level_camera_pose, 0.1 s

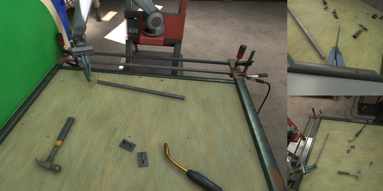R -328 698 949, 32 58 -75, -87 -12 -47, 4. Camera 793, 0 68 73, 100 0 0
R418675487532558425413488453004

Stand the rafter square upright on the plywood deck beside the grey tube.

R421675485533558426413488452000
